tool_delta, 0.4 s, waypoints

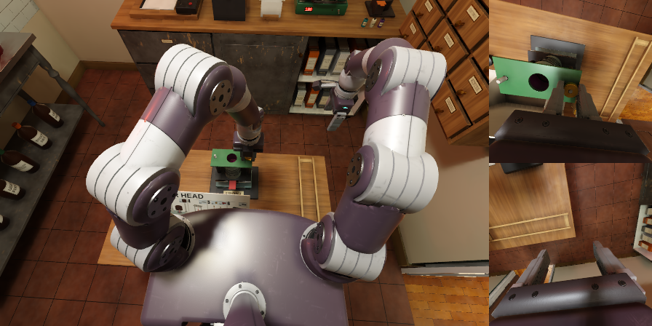R 312 622 501, 0 100 0, 5 0 100, 83. L 13 675 369, 0 100 0, 100 0 -6, 26. Base. Head 3 63. Camera 934, 0 89 45, 100 0 0

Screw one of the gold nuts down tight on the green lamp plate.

R500500500 L499500500500500532474 E500500
